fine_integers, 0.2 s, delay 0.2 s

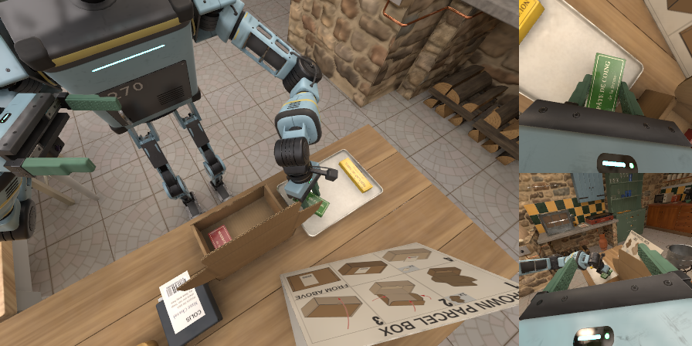R 437 -91 1243, 50 86 -7, 86 -50 10, 110. L 595 261 842, 40 17 -90, 38 -92 -1, 49. Camera 747 -5 1508, -42 24 -88, 53 85 -2
43698,-9143,124335,-16250,-10443,-16045,11000,59513,26112,84155,-29189,-5742,-6588,4922

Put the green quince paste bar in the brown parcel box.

43678,-9158,124328,-16255,-10442,-16045,11000,55939,21032,89236,-29324,-2441,-6646,4023
